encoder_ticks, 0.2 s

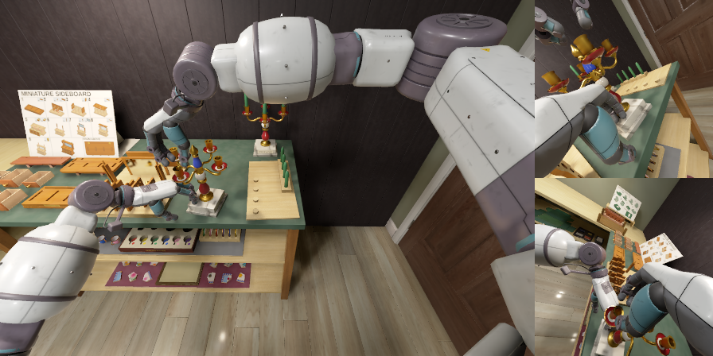R joints 134 38 -101 105 87 -51 24, 735 9 260, 0 1 -100, 68 73 0, 30, tips 21 33 153, 34 83 154, 8 83 155. L joints 65 28 -31 93 79 -65 -42, 770 41 42, 13 -34 -93, -30 88 -36, 61, tips 22 -17 153, 30 -99 154, 6 -99 154. Torso joints 425. Base. Head -24 40. Camera 216 -35 568, 70 -32 -64, -41 -91 0
3571,2481,900,3248,3040,1470,2325,30,21,33,153,34,83,154,8,83,155,2782,2370,1693,3111,2951,1314,1567,61,22,-17,153,30,-99,154,6,-99,154,425,0,0,2048,1773,2498

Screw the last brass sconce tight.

3602,2481,891,3234,3033,1448,2386,30,21,33,153,34,84,154,9,83,155,2789,2366,1678,3094,2939,1300,1574,46,22,-17,153,30,-99,154,6,-90,155,424,0,0,2048,1773,2498
